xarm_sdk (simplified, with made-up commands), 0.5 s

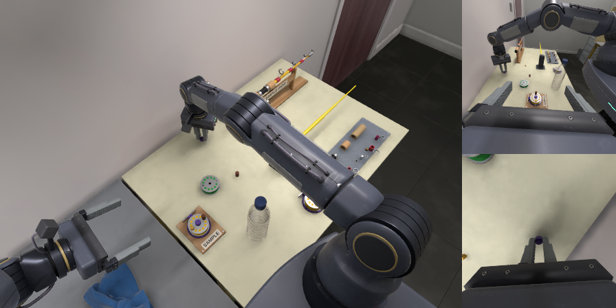R 674 -294 25, 0 0 -100, 87 49 0, 15. L 457 86 277, -8 -93 -35, -100 8 2, 110. Base. Camera 122 108 882, 41 -40 -82, -73 -69 -2
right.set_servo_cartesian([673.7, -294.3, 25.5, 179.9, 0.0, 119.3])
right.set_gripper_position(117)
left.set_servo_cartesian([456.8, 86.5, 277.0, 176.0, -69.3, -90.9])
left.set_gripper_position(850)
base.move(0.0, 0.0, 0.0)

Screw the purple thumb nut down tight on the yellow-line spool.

right.set_servo_cartesian([599.0, -299.6, 62.8, 179.9, -0.1, 135.3])
right.set_gripper_position(57)
left.set_servo_cartesian([456.7, 86.6, 277.1, 176.3, -69.3, -91.2])
base.move(0.2, 0.0, 0.0)
